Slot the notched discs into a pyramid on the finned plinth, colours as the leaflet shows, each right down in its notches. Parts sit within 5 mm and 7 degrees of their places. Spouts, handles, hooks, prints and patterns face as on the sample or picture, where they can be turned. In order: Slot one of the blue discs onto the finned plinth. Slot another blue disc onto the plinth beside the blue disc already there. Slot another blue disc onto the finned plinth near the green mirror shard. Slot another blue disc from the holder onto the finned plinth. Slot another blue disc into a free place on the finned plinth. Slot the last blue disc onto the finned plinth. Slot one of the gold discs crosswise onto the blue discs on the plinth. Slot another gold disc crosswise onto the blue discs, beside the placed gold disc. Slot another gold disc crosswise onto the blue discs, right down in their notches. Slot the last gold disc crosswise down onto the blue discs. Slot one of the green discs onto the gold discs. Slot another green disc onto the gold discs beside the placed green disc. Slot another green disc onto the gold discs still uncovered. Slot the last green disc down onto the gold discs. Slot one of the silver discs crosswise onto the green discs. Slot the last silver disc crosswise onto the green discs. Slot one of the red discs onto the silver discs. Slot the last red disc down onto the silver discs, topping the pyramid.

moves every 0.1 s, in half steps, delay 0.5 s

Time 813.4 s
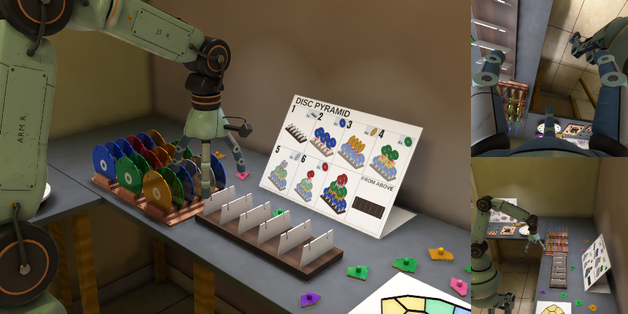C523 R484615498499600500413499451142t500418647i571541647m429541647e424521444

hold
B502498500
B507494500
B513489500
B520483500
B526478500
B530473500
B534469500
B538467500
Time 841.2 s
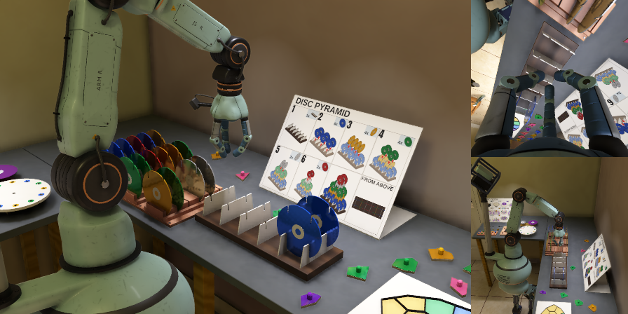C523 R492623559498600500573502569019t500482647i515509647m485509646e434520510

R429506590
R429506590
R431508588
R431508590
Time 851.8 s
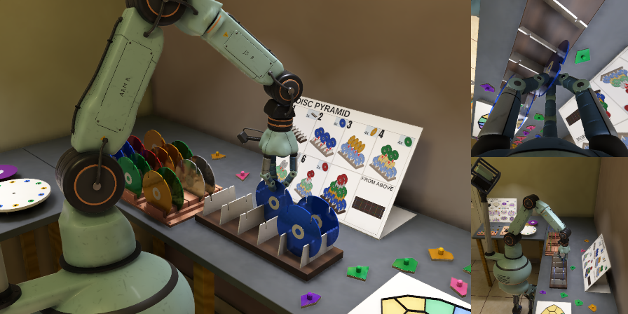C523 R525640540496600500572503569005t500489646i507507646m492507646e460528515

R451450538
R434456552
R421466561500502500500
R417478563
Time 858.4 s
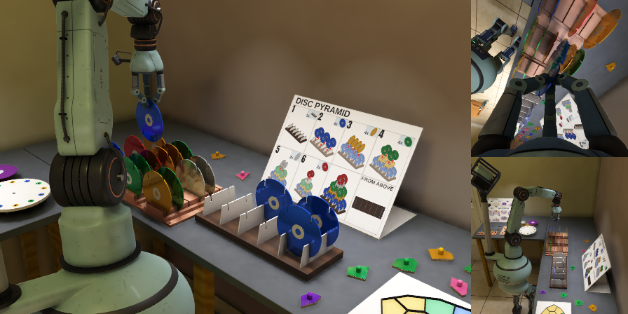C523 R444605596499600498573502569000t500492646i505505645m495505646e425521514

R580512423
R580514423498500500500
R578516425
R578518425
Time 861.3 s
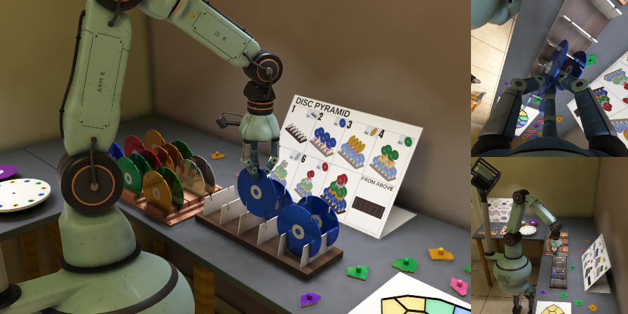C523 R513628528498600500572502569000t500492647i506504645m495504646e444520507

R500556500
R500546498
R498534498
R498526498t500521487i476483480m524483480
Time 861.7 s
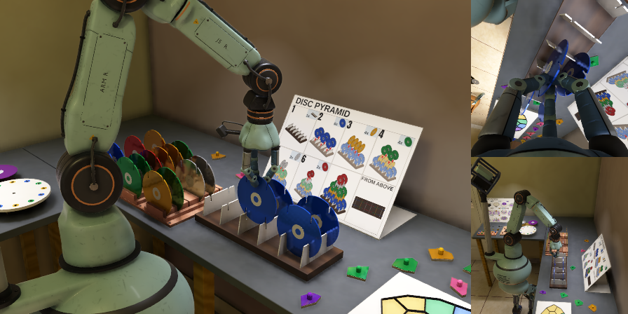C523 R513634528498600500572501569000t500492646i505504645m495504645e447521508

R500522498
R500522498
hold
R500522498
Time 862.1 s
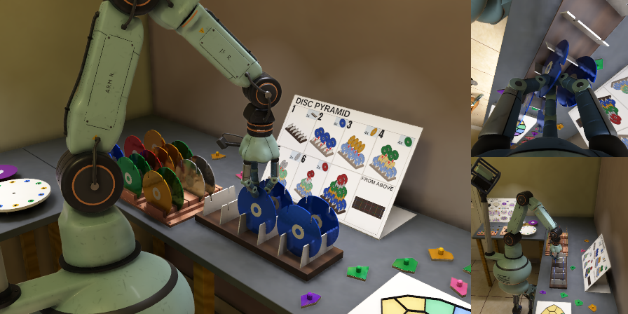C523 R513641529498600500572501569000t500494645i505506645m495506645e450522510

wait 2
R500514498t500511494i487491491m513491491
R500508498t500501500i499500500m501500500
R498504500t500498500i502501500m498501500
R498498500t500496500i503501500m497501500
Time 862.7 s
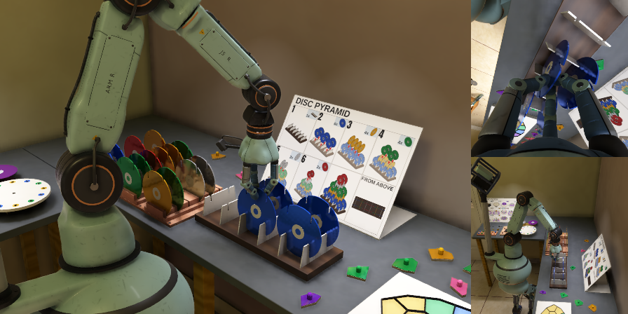C523 R513641529498600500572501569000t500494645i505506645m495506645e451523510

R500490500t500492500i506502500m494502500
R500480498t500491500i507501500m493501500
R500466498i507501501m493501501
R498454500t500497501
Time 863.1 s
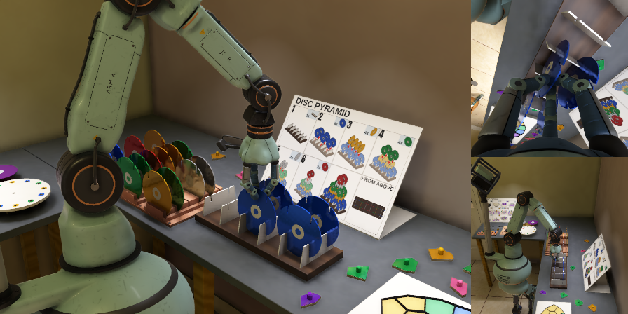C523 R513641528498600500572502569002t500492646i506508646m493508646e450523510

R489446509i503499501
R476444520
R457448538
R440456553
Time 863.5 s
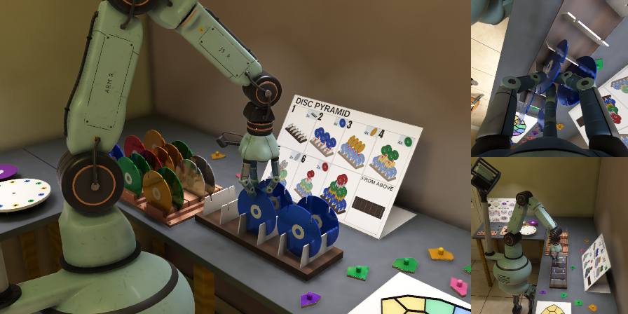C523 R513637528498600500572502569017t500483646i513510646m487509646e448522508

R429466562502500502500
R421476567
R417484569
R418490571502500502500
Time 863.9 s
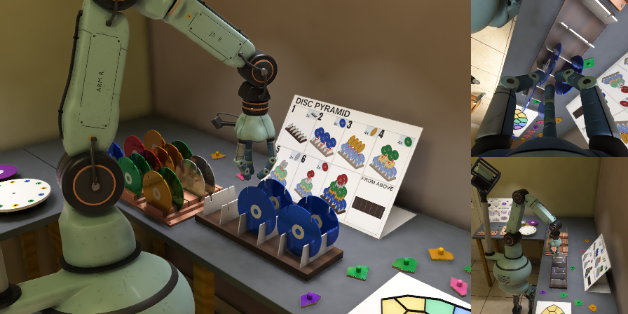C523 R508625533498600500572502569019t500483647i516509647m485509647e438519506

R418494573
R418498571
R418502571502500502500
R418504571
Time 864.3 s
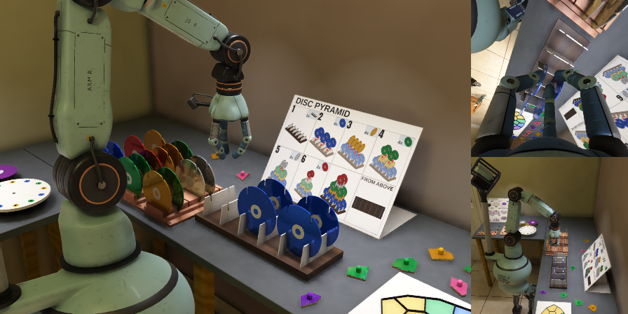C523 R491619547498600500572501569019t500483647i516509647m485509647e428518503

R418506571504500504500
R418508573
R418510573
R418514571
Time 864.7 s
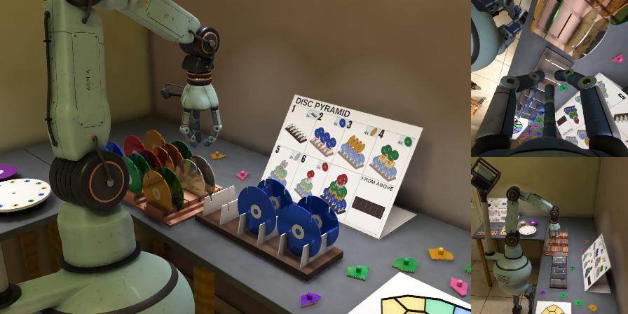C523 R471618564498600501572501569019t500483647i516509647m485509647e424518502

R418516571
R416516573502500502500
R418518573
R418520571504500504500
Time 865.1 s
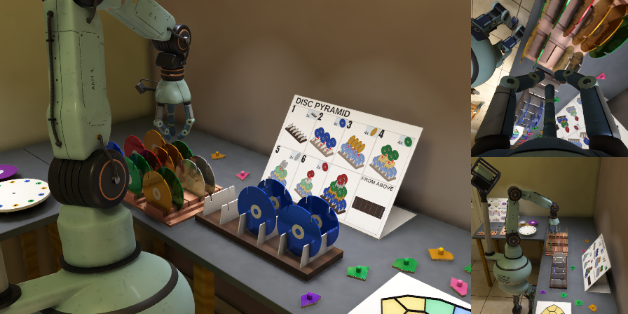C523 R455619577497600502572501569019t500483647i516509647m485509647e424519506

R420522571
R420524571
R425526566
R433528558
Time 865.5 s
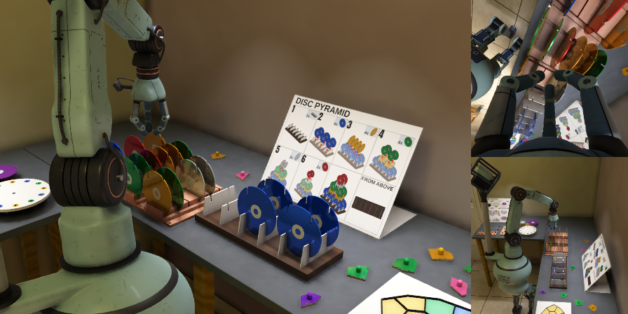C523 R437623593497600502572501569019t500483647i516509647m485509647e423521515

R446528547502502502500
R459528536
R476526522502500502500
R489522511
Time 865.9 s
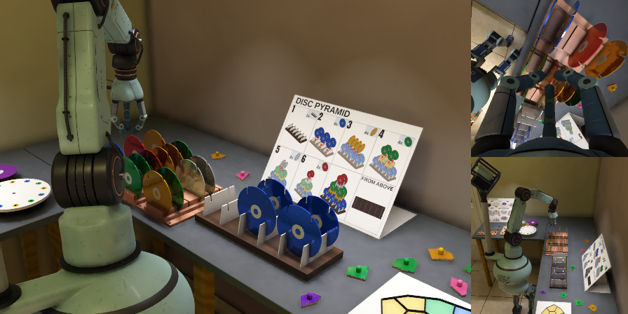C523 R418628609496600503572501569019t500483647i516509647m485509647e421527527

R496516504
R498510502
R500504500
hold
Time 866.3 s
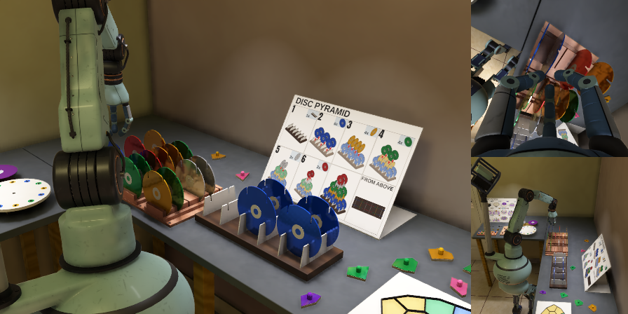C523 R410633615495600503573501569019t500483647i516509647m485509647e418531535

hold
hold
R500510500
R502520498500500502500t500505500i495498500m505497500
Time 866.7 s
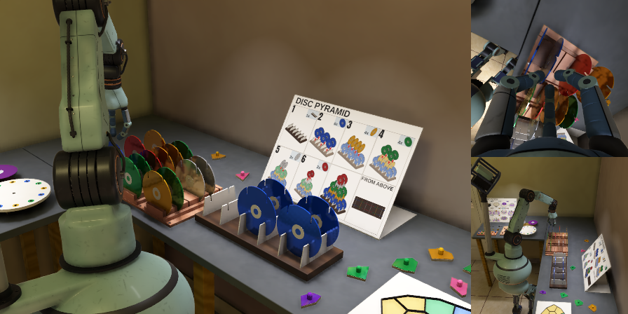C523 R410635616495600504573501569019t500483647i516509647m485509647e418532537

R502530498
R502536500t500506500i495497500m505497500
R500532500t500505500i495497500m505496500
R498520500t500505500i495497500m505497500
R498510500t500501499i495497499m505496499
